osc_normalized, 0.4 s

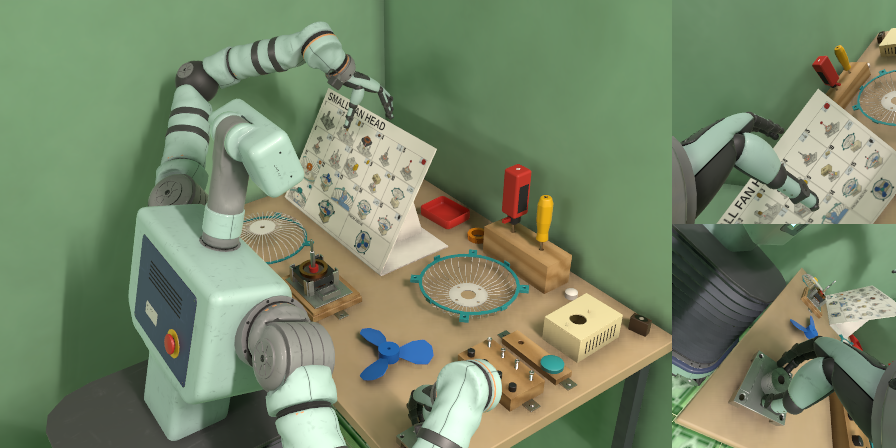R 277 -333 36, 0 -1 -100, 17 98 -1, 41, tips 13 13 105, 20 66 106, 5 67 105. L 554 220 313, 0 0 -100, -99 17 0, 81, tips 13 10 103, 18 -89 104, 3 -90 105. Base. Camera -286 -1021 1006, 43 72 -54, 84 -54 -5

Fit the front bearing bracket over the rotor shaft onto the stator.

[0.000, 0.000, 0.000, 0.000, 0.000, 0.000, 0.57, 0.000, 0.076, 0.000, 0.000, -0.079, 0.000, 0.000, -0.078, 0.000, 0.000, 0.000, 0.000, 0.000, 0.000, 0.000, -1.00, 0.000, 0.000, 0.000, 0.000, 0.000, 0.000, 0.000, 0.000, 0.000, 0.000, 0.000, 0.000]
